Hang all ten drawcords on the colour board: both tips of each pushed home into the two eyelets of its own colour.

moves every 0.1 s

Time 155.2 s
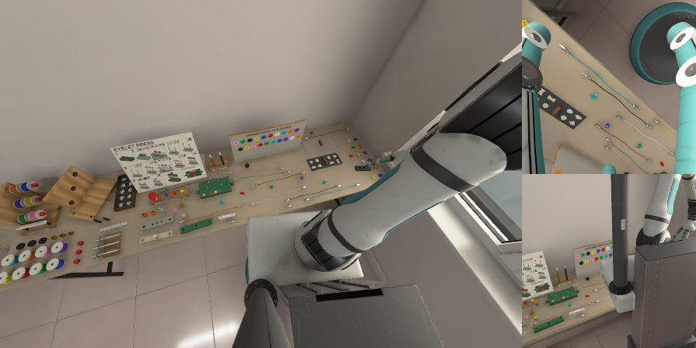C561 R632656336500600500400500490158t500410647i585472647m553573647r447573647l415472647e569531287

R500499499t500501500i498501500m499499500r501499500l502501500
Rt500506501i493502502m496494502r504494502l507502502
Rt500529507i477507506m486481506r514481506l523507506
R499500500t500538507i477507505m486481505r514481505l523507505
Rt500538504i477508504m486481504r514481504l523508504
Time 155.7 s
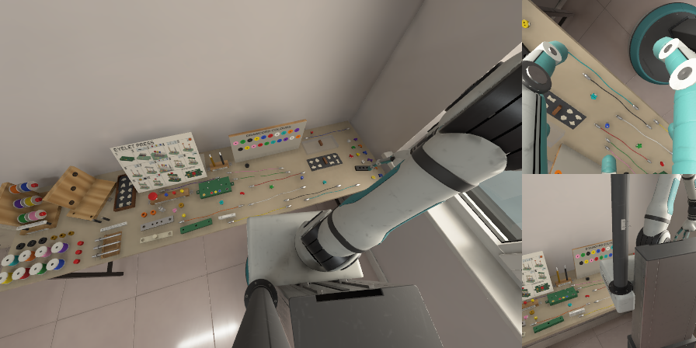C561 R632656336500600500400500490123t500435653i568478651m542558651r458558651l432478651e569531287

Rt500542495i477508501m486481501r514481501l523508501
Rt500543486i480507499m486481499r514481499l520507499
Rt500541479i485505498m486481498r514481498l515505498
Rt500536473i490503497m487482496r513482496l510503497
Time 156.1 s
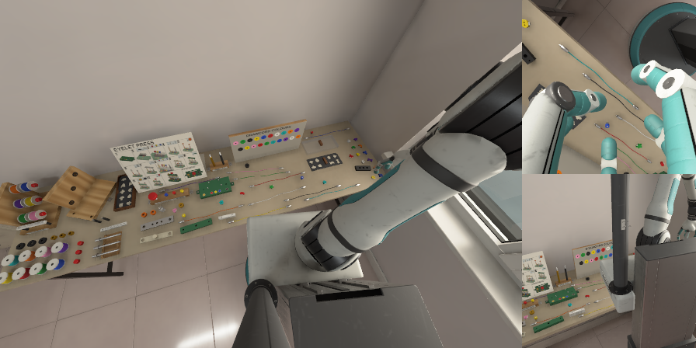C561 R632656336500600500400500490051t500488641i544486652m526536652r474536652l456486652e569531287

Rt500527478i492503497m490486496r510486496l508503497
Rt500521482i492502497m493490496r507490496l508502497
Rt500517483i494502497l506502497
Rt500513481
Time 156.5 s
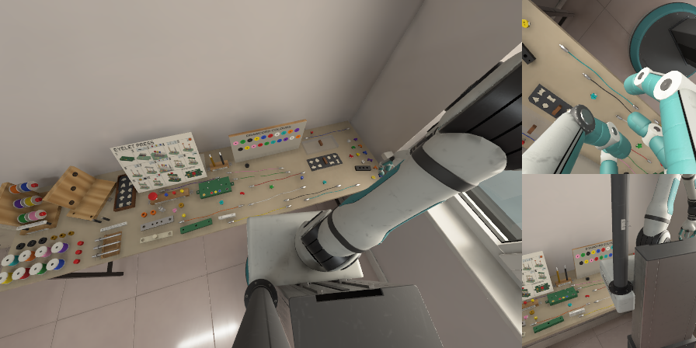C561 R632656336500600500400500490033t500520615i535489648m516522647r484522647l465489648e569531287

Rt500508485
hold
hold
R499499499
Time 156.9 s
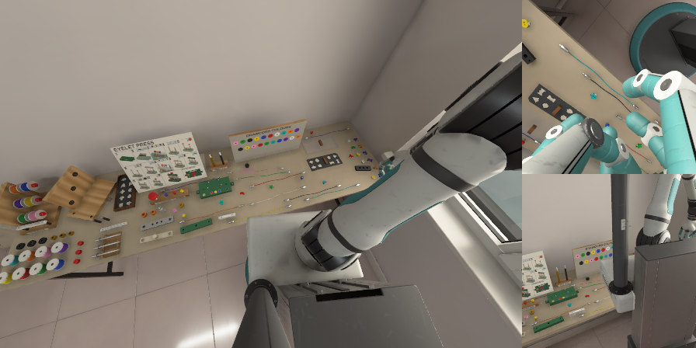C561 R632656336500600500400500490038t500528600i533489647m515521647r485521647l467489647e569531287

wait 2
Ri498501500l502501500
R500499499i491503502l509503502
hold
Ri491503501l509503501
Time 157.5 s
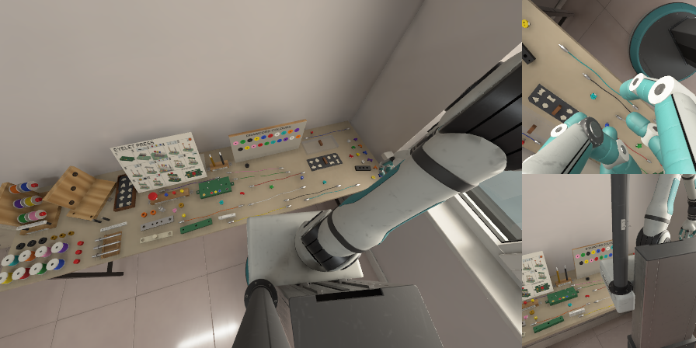C561 R632656336500600500400500490038t500528600i527491649m515521647r485521647l473491649e569531287

Ri488504498l512504498
hold
hold
hold
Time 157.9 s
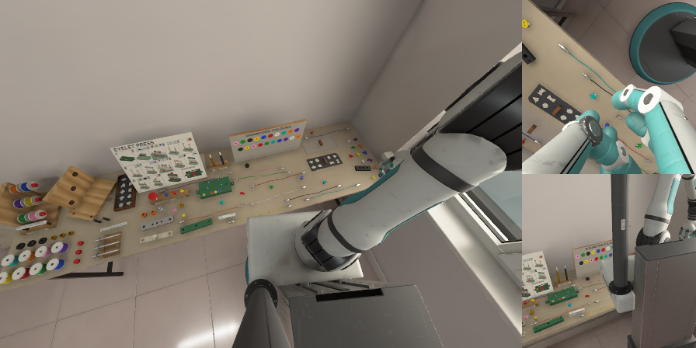C561 R632656336500600500400500490038t500528600i517495647m515521647r485521647l483495647e569531287

hold
hold
R489499504500504501500
R477498510500508502500
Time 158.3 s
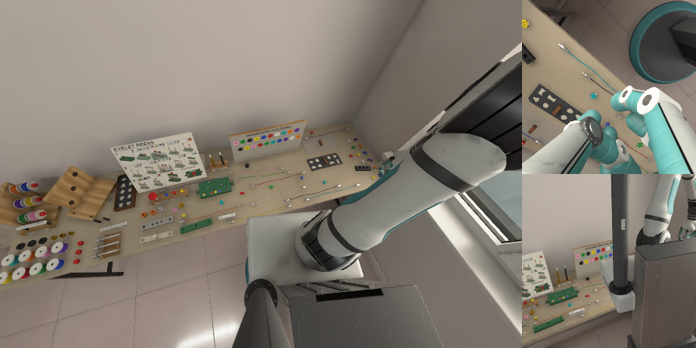C561 R630656337499600500400499493038t500528600i516495647m515521647r485521647l484495647e568530287

R465497515500512503500
R457497518500515504500
R453497520501517504500
R452497521501517504500
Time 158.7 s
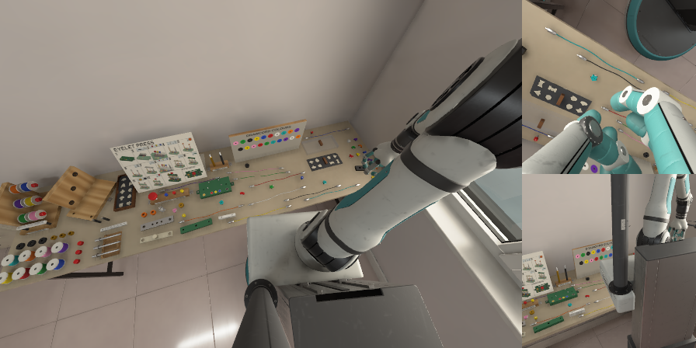C561 R613655344495600501401495514038t500528600i516495647m515521647r485521647l484495647e562529286

R452497521501517505500
R452497521502517505500
R451497522502518505500
R451497522502518505500
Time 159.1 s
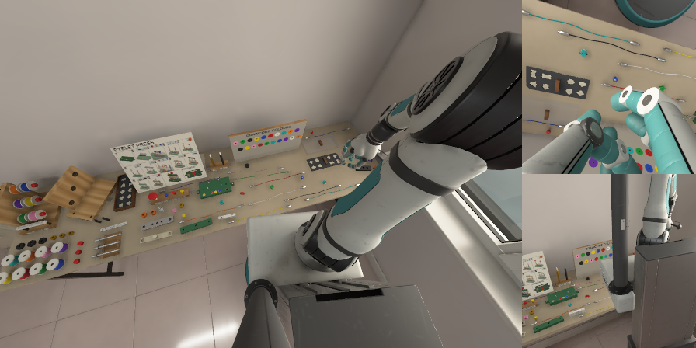C561 R591654354489599504409488539038t500528600i516495647m515521647r485521647l484495647e555527285

R451497521503517505500
R450497521503517504500
R450497521503518504500
R451497521504518504500
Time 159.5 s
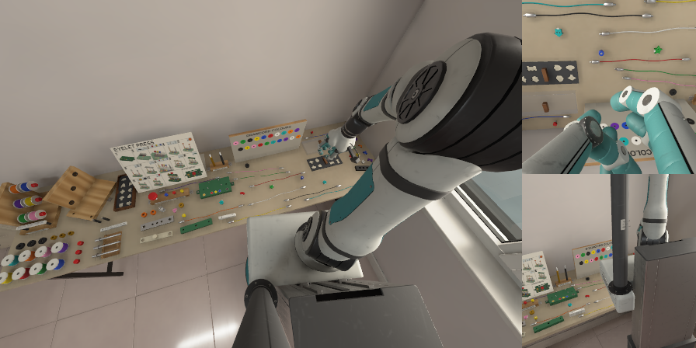C561 R569653363486598511423482562038t500528600i516495647m515521647r485521647l484495647e550526283

R451497522504517504500
R450497522504517504500
R450497522504517504500
R450497522504517503500
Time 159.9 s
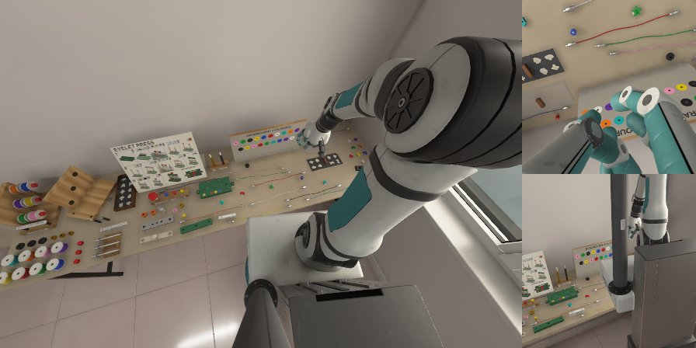C561 R547652373486597520443475578038t500528600i516495647m515521647r485521647l484495647e546526283

R451497522505517503500
R452497522505517503500
R458497519504514503500
R465497516503512502500
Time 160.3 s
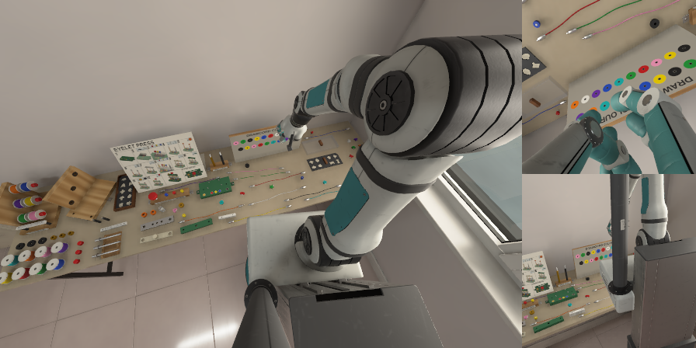C561 R526651382489595529464469588038t500528600i516495647m515521647r485521647l484495647e542527286

R475498512503509501500
R483499508502506501500
R492498503
R498498500501501501500
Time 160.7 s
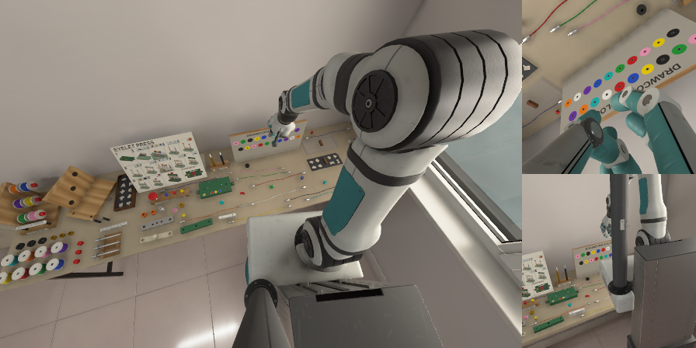C561 R518650386491594532473467590038t500528600i516495647m515521647r485521647l484495647e540527288

hold
hold
hold
hold
R503499499
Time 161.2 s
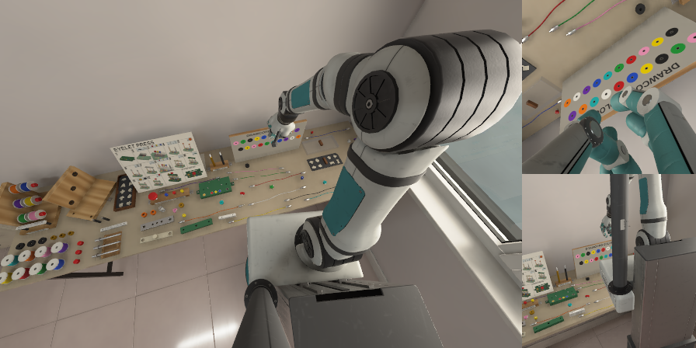C561 R518650386490594533474466590038t500528600i516495647m515521647r485521647l484495647e540527288

R504499499
hold
hold
hold
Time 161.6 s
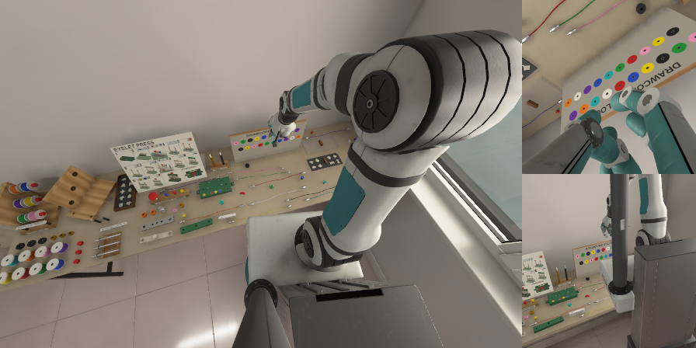C561 R518650386490594533474466590038t500528600i516495647m515521647r485521647l484495647e540527288

R502508500499506500500
R503517502498512499500
R504527504497518499500
R505533505496523500500
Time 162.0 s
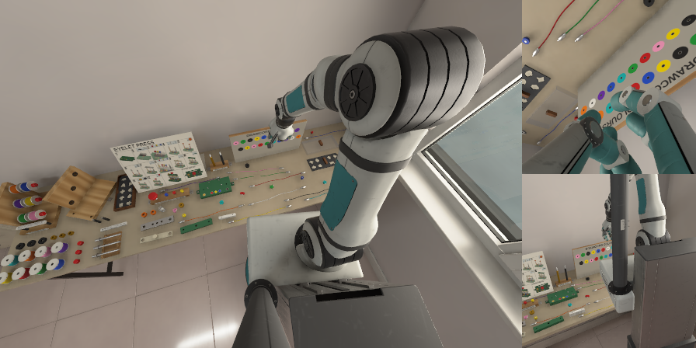C561 R520660388498595530493470595038t500528600i516495647m515521647r485521647l484495647e538529295

R505536506495525500500
R506537506495526501500
R507538507496527501500
R507538507496527501500
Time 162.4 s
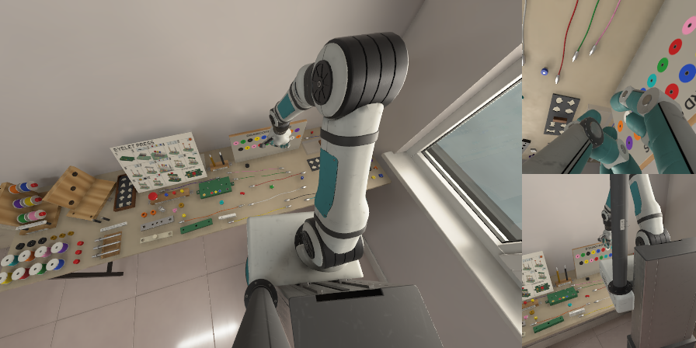C561 R522677391508597522531477592038t500528600i516495647m515521647r485521647l484495647e534537311

R507538507496527502500
R507538507496527503500
R508538508496527503500
R508538509496527504500
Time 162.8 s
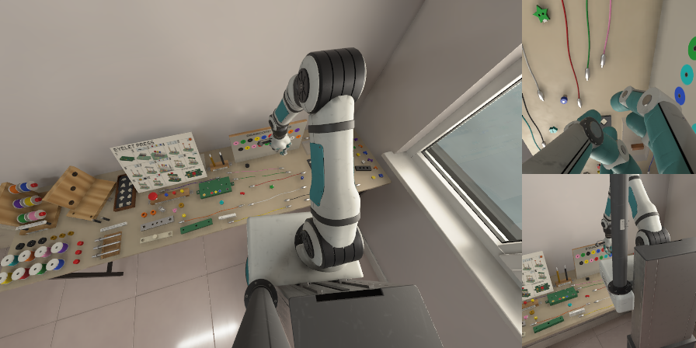C561 R525694394511599511567485573038t500528600i516495647m515521647r485521647l484495647e531549326

R508538509497526504500
R509538509498526504500
R509537509498526504500
R509536509498525505500
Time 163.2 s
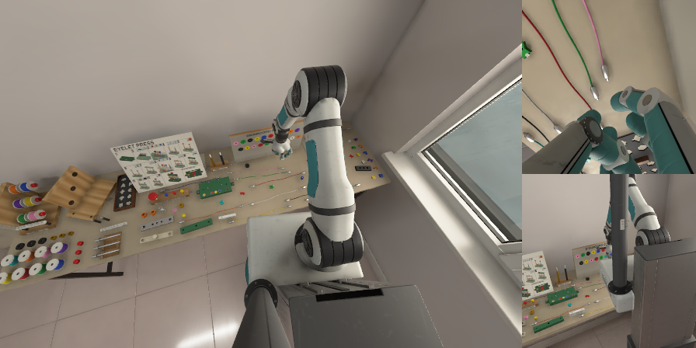C561 R528711398507600502591492542038t500528600i516495647m515521647r485521647l484495647e532563338

R509533508499523505500
R508528507500520504500
R506521505500516503500
R505515504500511502500
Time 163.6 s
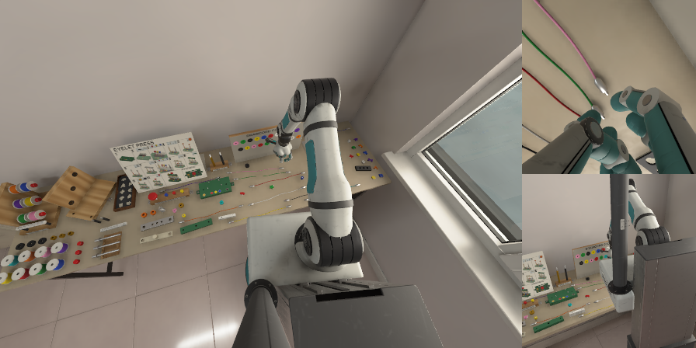C561 R530723401502600499599498515038t500528600i516495647m515521647r485521647l484495647e535574346

R503508501501506501500
R502502500
R501499499500500500500
hold
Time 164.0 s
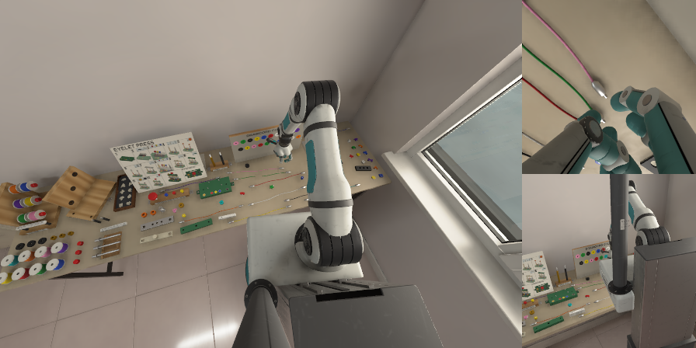C561 R531724402502600500599498511038t500528600i516495647m515521647r485521647l484495647e536576347

hold
hold
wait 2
R500499499
hold
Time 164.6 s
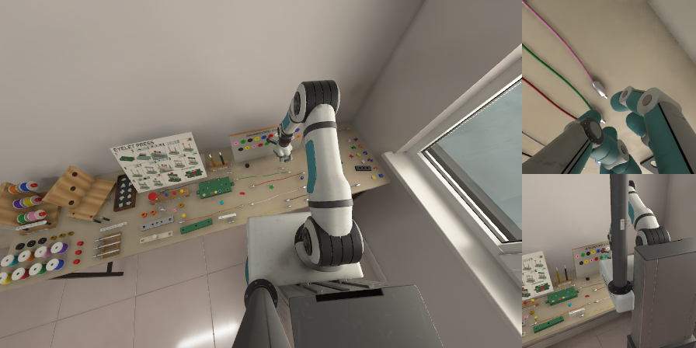C561 R531724402502600500599498511038t500528600i516495647m515521647r485521647l484495647e536576347

hold
hold
R498508494500501500500
R494517489501502500500
R493523488
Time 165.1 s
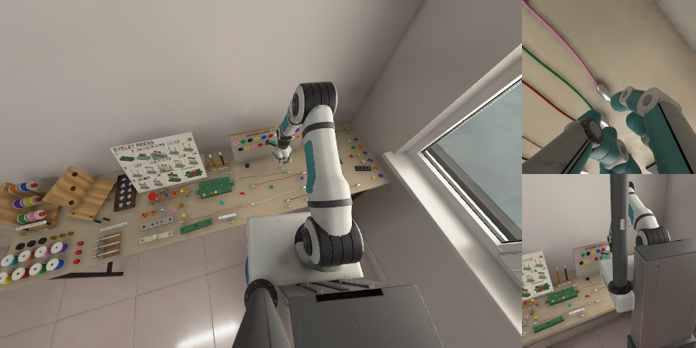C561 R529728400502600500599498510038t500528600i516495647m515521647r485521647l484495647e535578347

R494525489500502500500
R496526492
R498524495
R500518498501500501500
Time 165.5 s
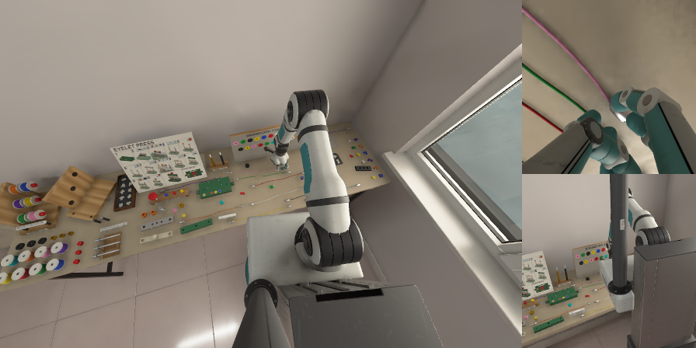C561 R527740396502600500600498508038t500528600i516495647m515521647r485521647l484495647e533586350

R501511499
R502505499
R501501499
hold
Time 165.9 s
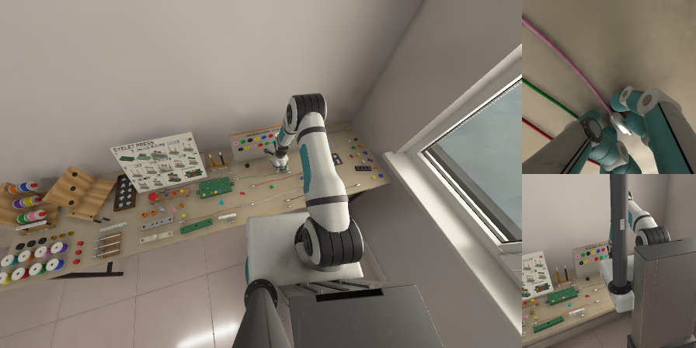C561 R527743396501600500600499508038t500528600i516495647m515521647r485521647l484495647e533589351

hold
Rm494492500r506492500
hold
hold
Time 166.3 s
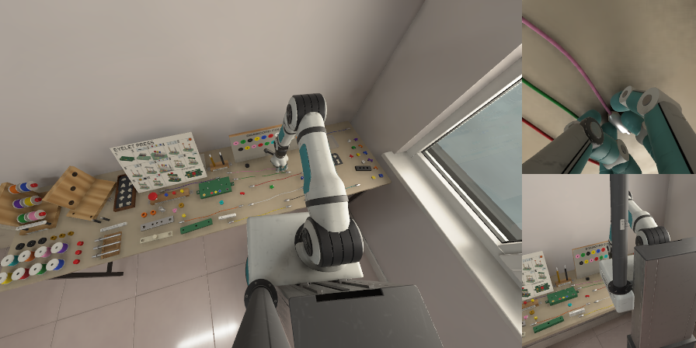C561 R527743396501600501600499508029t500528600i516495647m512516648r488516648l484495647e533589351

Rm495494499r504495499
Rm493493497r507494497
Rm491493496r509494496
Rm489495495r511495496
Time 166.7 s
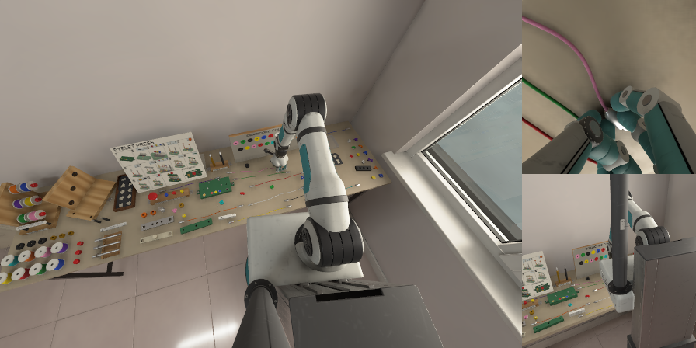C561 R527743396501600501600498508023t500528600i516495647m511510647r489511647l484495647e533589351

Rm488498494r512498495
Rm488502495r513501495
hold
hold
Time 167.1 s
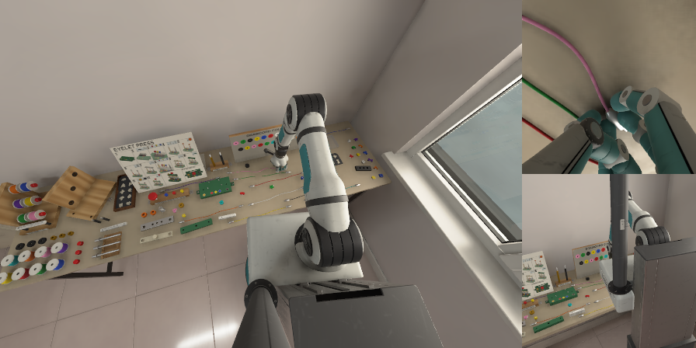C561 R527743396501600501600499508024t500528600i516495647m511512646r490512646l484495647e533589351

hold
R500487499
R499473499
R498459499500499500500
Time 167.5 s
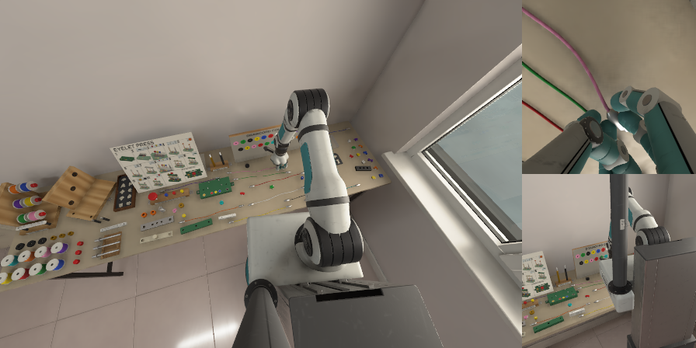C561 R527735396501600501600499508025t500528600i516495647m511513646r490513646l484495647e533584349

R497451498500498500500
R494447497500493499500
R489447496500487498500
R485449495500482497500
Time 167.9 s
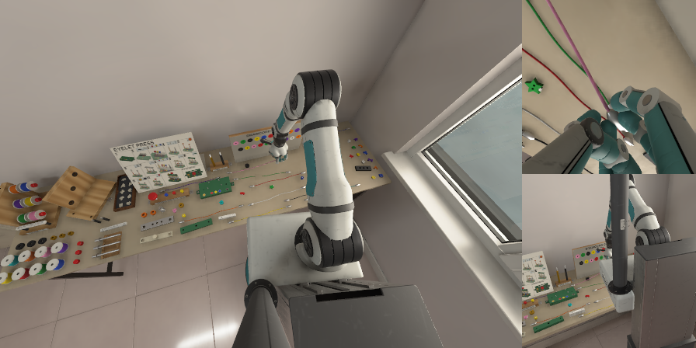C561 R523713395503600502597496522025t500528600i516495647m511513646r490513646l484495647e531566341

R484451494500480496500
R484452494501478496500
R484453494501478497500
R484453494501478497500
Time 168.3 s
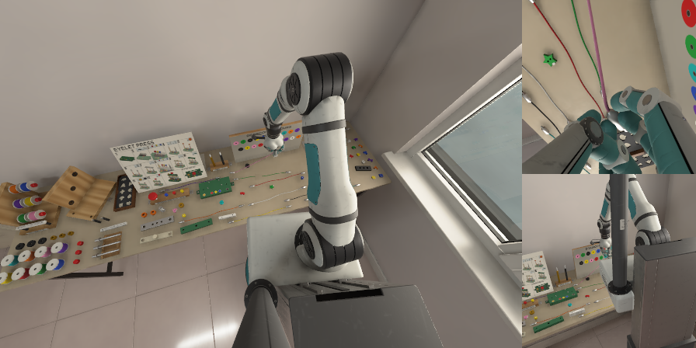C561 R515692393508600506584491553025t500528600i516495647m511513646r490513646l484495647e528552329

R484452494502478497500
R485452494502478497500
R484453494502478497500
R481454493502478498500
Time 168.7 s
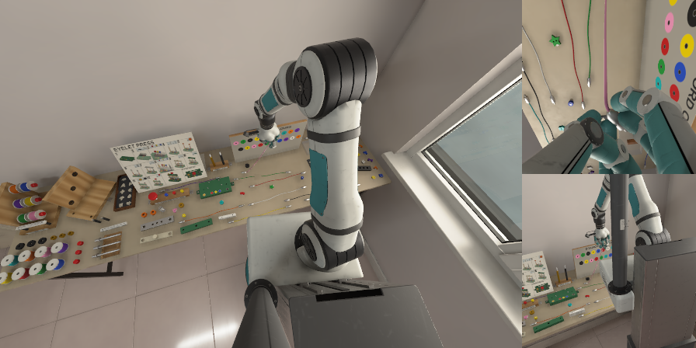C561 R508671391509599512561485578025t500528600i516495647m511513646r490513646l484495647e528541315

R478456493503479499500
R473459492503480500500
R468463490503481500500
R463467489503482501500
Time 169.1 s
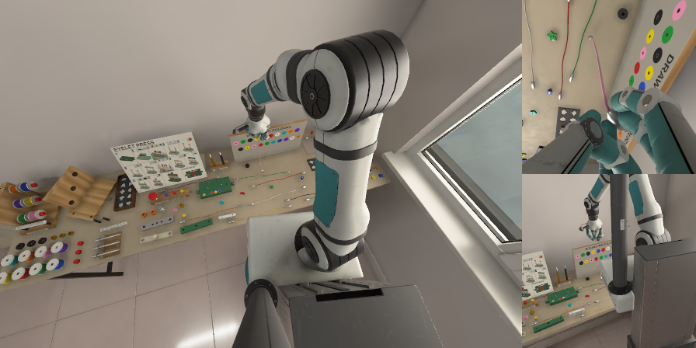C561 R494654387505598520535480591025t500528600i516495647m511513646r490513646l484495647e528533302

R460470489503483502500
R458472489503485503500
R458475488502486503500
R460477488502487503500
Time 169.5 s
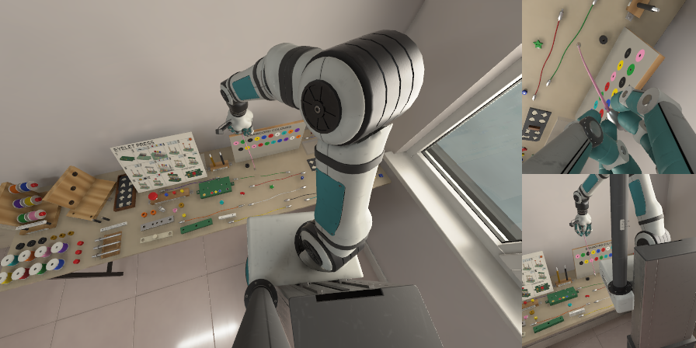C561 R475642383497597524514477596025t500528600i516495647m511513646r490513646l484495647e527531295

R464479490502488503500
R472482492501490503500
R479486494500492502500
R489492496500496501500
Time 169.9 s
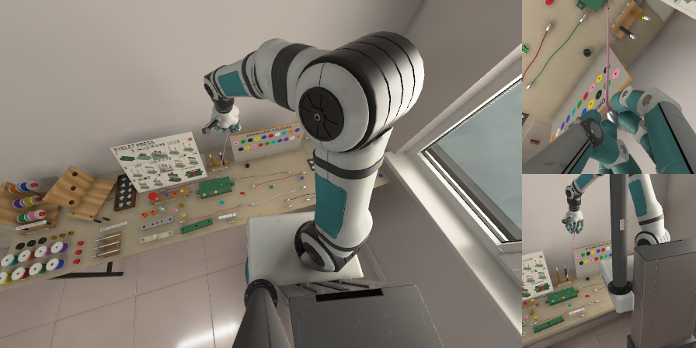C561 R463636380491597524501476597025t500528600i516495647m511513646r490513646l484495647e526530292

hold
hold
hold
hold
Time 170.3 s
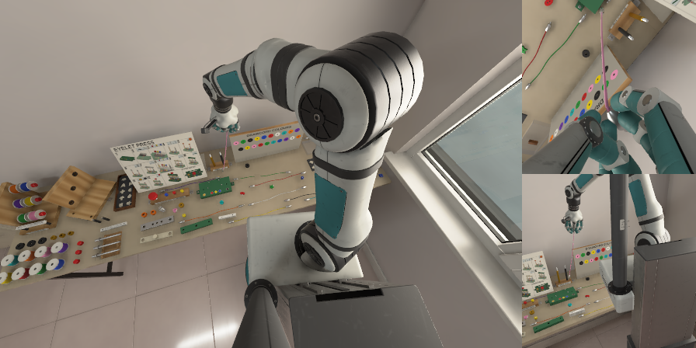C561 R463636380490597524501476597025t500528600i516495647m511513646r490513646l484495647e526530292

hold
hold
B501497500
B503489500
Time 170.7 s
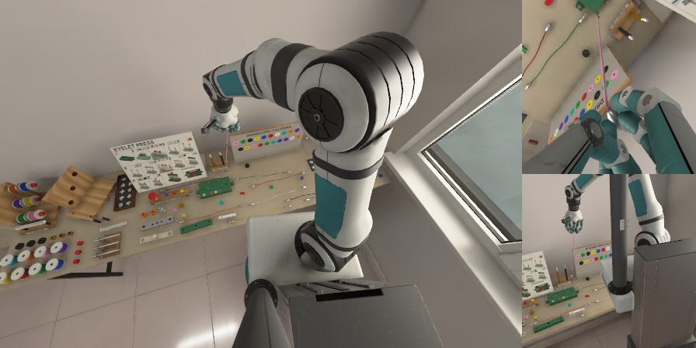C561 R463636380490597524501476597025t500528600i516495647m511513646r490513646l484495647e526530292

B507478500
B511467500
B515456500
B517448500
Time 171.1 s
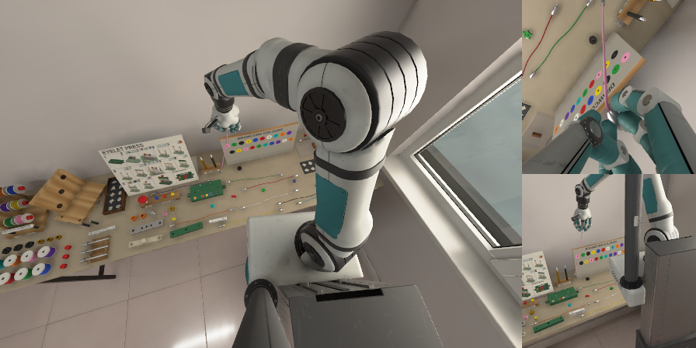C561 R464635380490597524502476597025t500528600i516495647m511513646r490513646l484495647e524530291

B519443500
B520441500
B520440500
B519441500
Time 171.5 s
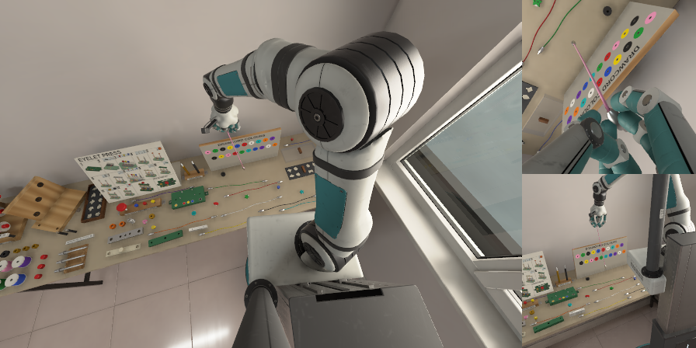C561 R463636380490597524502476597025t500528600i516495647m511513646r490513646l484495647e522530290

B518444500
B516451500
B513459500
B510468500
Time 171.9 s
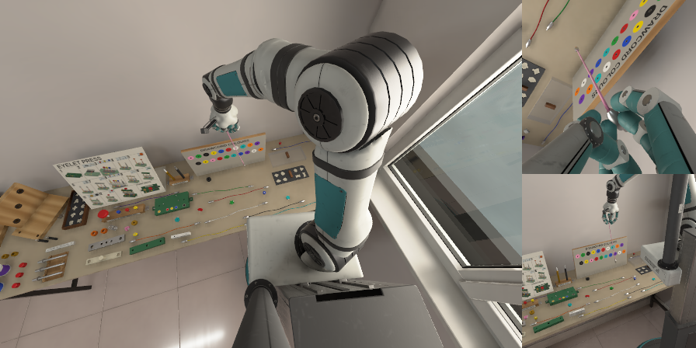C561 R463636379490597524502476597025t500528600i516495647m511513646r490513646l484495647e523530291

B507479500
B503491500
hold
hold
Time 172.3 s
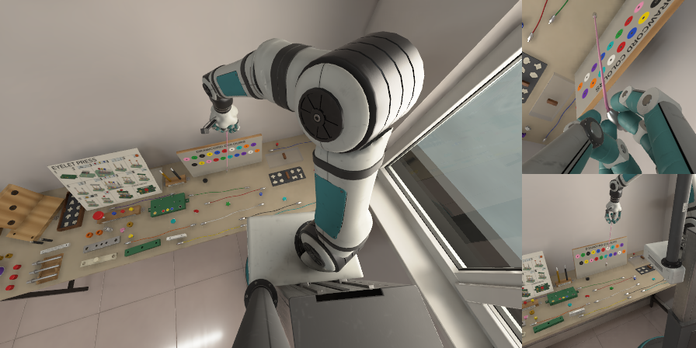C561 R463636379490597524502476597025t500528600i516495647m511513646r490513646l484495647e526530292

hold
hold
hold
hold
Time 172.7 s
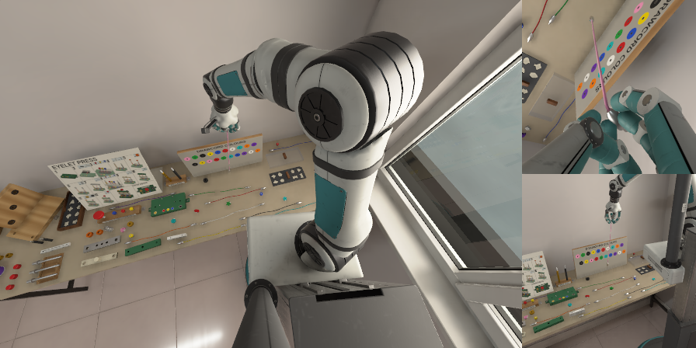C561 R463636380490597524502476597025t500528600i516495647m511513646r490513646l484495647e526530292

hold
hold
hold
R497505496501496498500
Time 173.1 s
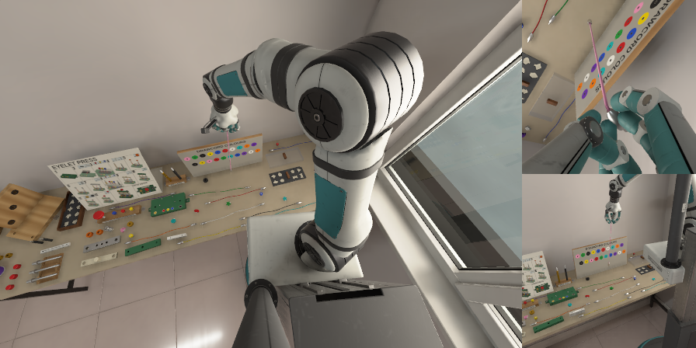C561 R463636380490597524501476597025t500528600i516495647m511513646r490513646l484495647e526530292

R493513492502491495500
R488523487503487492500
R485530482503485491500
R489533479502488495500
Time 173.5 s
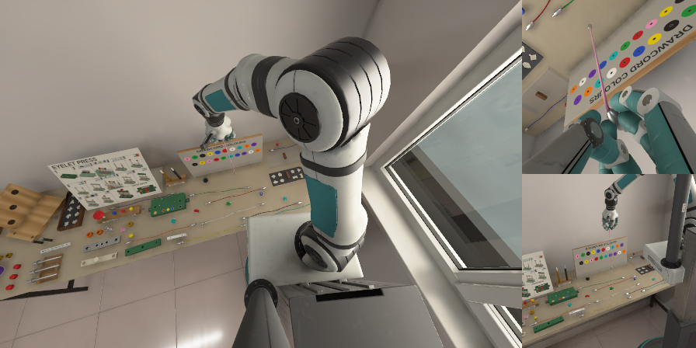C561 R457647373496596527479473594025t500528600i516495647m511513646r490513646l484495647e520532294

R495532478500493499500
R496526485498498501500
R494521494497500501500
R490517501496500501500
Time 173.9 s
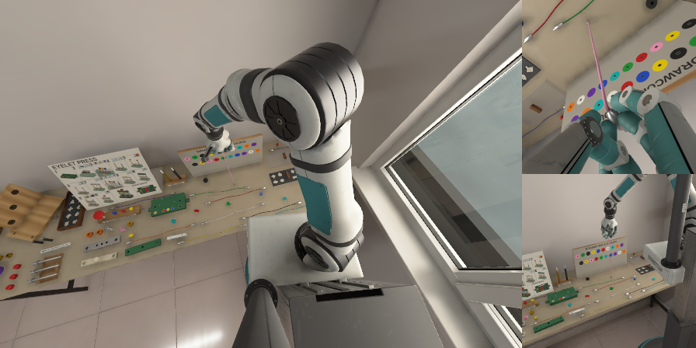C561 R454659369495597524476476594025t500528600i516495647m511513646r490513646l484495647e515535296

R488515505495501500500
R487513508495501500500
R486511509495500500500
R486510508496500499500
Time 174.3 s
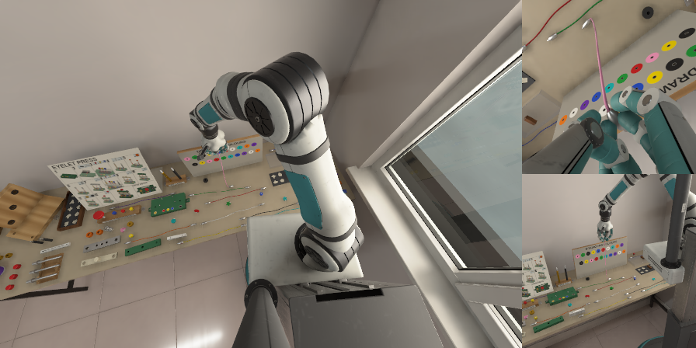C561 R448665372496599516476483596025t500528600i516495647m511513646r490513646l484495647e509541303

R484509508496500499500
R479509507497499500500
R475510507497499500500
R471509507498498500500
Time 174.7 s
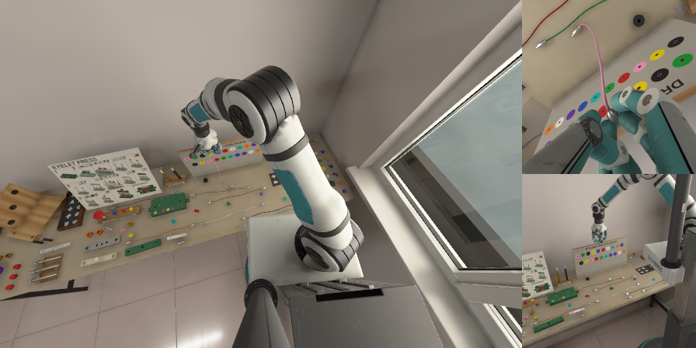C561 R437670376497599511475489596025t500528600i516495647m511513646r490513646l484495647e501549309

R469508506499498500500
R475505503500498500500
R482503501500498501500
R492500500
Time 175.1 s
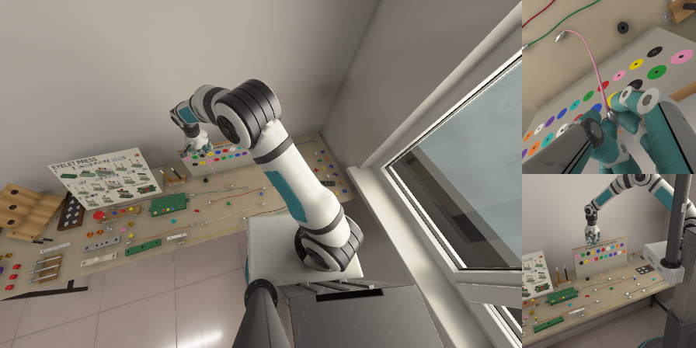C561 R427672377497599510472490596025t500528600i516495647m511513646r490513646l484495647e495556312

hold
hold
R501499499
hold
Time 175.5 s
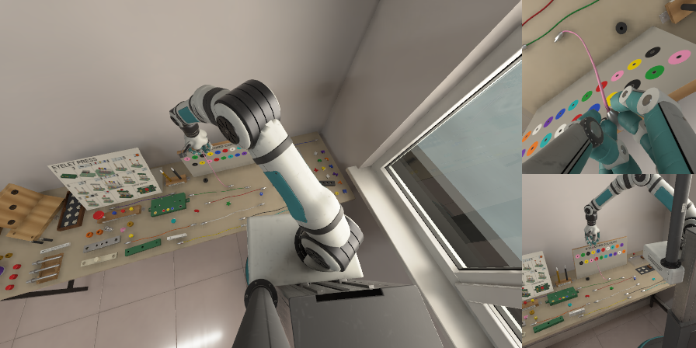C561 R427672377497599510472489595025t500528600i516495647m511513646r490513646l484495647e494556312

hold
hold
hold
R499500509498500499500
